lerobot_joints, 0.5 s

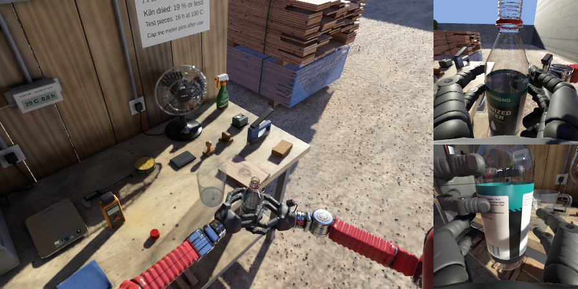R joints 44 7 -68 74 136 -22 -4, 499 246 1018, 16 99 0, 99 -16 0, 98, tips 18 -57 146, 18 58 146, -18 58 146, -18 -58 147. L joints 7 74 -35 116 -142 -19 -67, 497 255 1080, 72 -69 0, -69 -72 0, 66, tips 18 43 147, 18 -39 146, -18 -39 146, -18 42 147. Torso joints 533. Camera -101 345 1822, 77 3 -64, 5 -100 0
{"right_j1.pos": 44.3, "right_j2.pos": 6.8, "right_j3.pos": -68.3, "right_j4.pos": 74.4, "right_j5.pos": 136.0, "right_j6.pos": -22.1, "right_j7.pos": -4.4, "right_grip.pos": 78, "right_thumb_x.pos": 18.4, "right_thumb_y.pos": -56.6, "right_thumb_z.pos": 146.3, "right_index_x.pos": 18.4, "right_index_y.pos": 57.6, "right_index_z.pos": 146.4, "right_middle_x.pos": -18.4, "right_middle_y.pos": 57.6, "right_middle_z.pos": 146.4, "right_ring_x.pos": -18.4, "right_ring_y.pos": -57.7, "right_ring_z.pos": 146.7, "left_j1.pos": 6.7, "left_j2.pos": 74.1, "left_j3.pos": -34.5, "left_j4.pos": 116.3, "left_j5.pos": -142.1, "left_j6.pos": -18.5, "left_j7.pos": -67.4, "left_grip.pos": 52, "left_thumb_x.pos": 18.4, "left_thumb_y.pos": 43.1, "left_thumb_z.pos": 146.7, "left_index_x.pos": 18.4, "left_index_y.pos": -39.1, "left_index_z.pos": 146.4, "left_middle_x.pos": -18.4, "left_middle_y.pos": -39.3, "left_middle_z.pos": 146.4, "left_ring_x.pos": -18.4, "left_ring_y.pos": 42.4, "left_ring_z.pos": 146.6, "t1.pos": 533.2}

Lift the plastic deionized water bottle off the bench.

{"right_j1.pos": 44.3, "right_j2.pos": 6.9, "right_j3.pos": -68.3, "right_j4.pos": 74.4, "right_j5.pos": 136.0, "right_j6.pos": -22.1, "right_j7.pos": -4.4, "right_grip.pos": 44, "right_thumb_x.pos": 18.4, "right_thumb_y.pos": -43.7, "right_thumb_z.pos": 146.3, "right_index_x.pos": 18.4, "right_index_y.pos": 36.9, "right_index_z.pos": 146.4, "right_middle_x.pos": -18.4, "right_middle_y.pos": 36.9, "right_middle_z.pos": 146.4, "right_ring_x.pos": -18.4, "right_ring_y.pos": -37.8, "right_ring_z.pos": 146.6, "left_j1.pos": 6.7, "left_j2.pos": 74.0, "left_j3.pos": -34.5, "left_j4.pos": 116.3, "left_j5.pos": -142.1, "left_j6.pos": -18.5, "left_j7.pos": -67.4, "left_grip.pos": 41, "left_thumb_x.pos": 18.4, "left_thumb_y.pos": 30.7, "left_thumb_z.pos": 145.7, "left_index_x.pos": 18.4, "left_index_y.pos": -15.4, "left_index_z.pos": 141.7, "left_middle_x.pos": -18.4, "left_middle_y.pos": -15.5, "left_middle_z.pos": 141.7, "left_ring_x.pos": -18.4, "left_ring_y.pos": 14.7, "left_ring_z.pos": 141.7, "t1.pos": 533.2}
